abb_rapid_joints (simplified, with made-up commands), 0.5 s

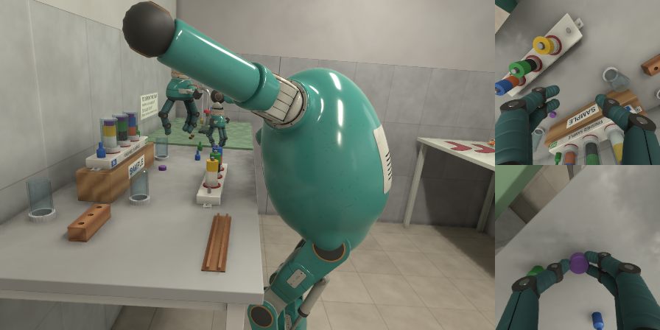R joints 83 67 -63 84 -93 86 44, 556 -318 39, 0 0 -100, -99 17 0, 20, tips 0 -18 144, 12 18 146, -12 19 146. L joints 124 91 -84 135 -69 83 146, 358 223 213, 9 -4 -99, 24 97 -1, 53, tips 0 36 146, 12 -35 147, -12 -35 147. Torso joints 437. Base. Camera -241 977 386, 41 -87 -28, -89 -45 7
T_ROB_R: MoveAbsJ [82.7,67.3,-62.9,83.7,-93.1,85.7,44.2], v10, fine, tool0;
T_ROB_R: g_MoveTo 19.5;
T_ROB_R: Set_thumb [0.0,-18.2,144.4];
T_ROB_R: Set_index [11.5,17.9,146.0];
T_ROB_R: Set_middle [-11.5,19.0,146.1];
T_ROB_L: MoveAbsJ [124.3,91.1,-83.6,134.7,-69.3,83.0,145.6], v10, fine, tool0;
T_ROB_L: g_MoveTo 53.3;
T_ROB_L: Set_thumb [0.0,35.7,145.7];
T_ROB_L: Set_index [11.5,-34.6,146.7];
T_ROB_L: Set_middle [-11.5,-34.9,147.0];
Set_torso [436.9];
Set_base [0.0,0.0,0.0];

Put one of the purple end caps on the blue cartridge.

T_ROB_R: MoveAbsJ [88.0,66.6,-60.7,101.0,-90.5,92.6,63.5], v300, fine, tool0;
T_ROB_R: g_MoveTo 4.8;
T_ROB_R: Set_thumb [0.0,5.8,132.6];
T_ROB_R: Set_index [11.5,-1.0,138.5];
T_ROB_R: Set_middle [-11.5,-2.0,138.1];
T_ROB_L: MoveAbsJ [120.4,95.4,-85.5,114.9,-70.4,91.2,149.8], v300, fine, tool0;
T_ROB_L: g_MoveTo 54.0;
T_ROB_L: Set_thumb [0.0,36.0,145.7];
T_ROB_L: Set_index [11.5,-34.7,146.6];
T_ROB_L: Set_middle [-11.5,-34.7,147.0];
Set_base [-0.1,0.1,0.0];
